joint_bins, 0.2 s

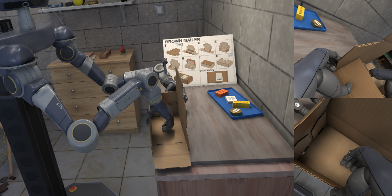R joints 26 59 -61 81 52 -92 40, 523 -83 866, -40 15 -91, 92 11 -38, 58, tips 17 6 124, 21 78 125, 4 79 123, -12 76 120, -28 83 109. L joints 22 44 -31 61 85 -69 15, 598 41 917, -29 -90 -31, -96 25 15, 44, tips 16 -23 124, 21 -82 126, 4 -81 125, -13 -82 122, -28 -82 109. Torso joints 527. Base. Camera 570 -968 1390, -8 91 -41, 99 5 -9

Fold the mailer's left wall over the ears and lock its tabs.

128 128 128 128 127 128 130 157 127 130 128 128 126 127 128 126 127 128 121 128 128 123 128 131 117 126 147 117 138 144 197 127 145 128 128 117 128 128 116 128 129 119 128 129 119 126 128 128 128 128
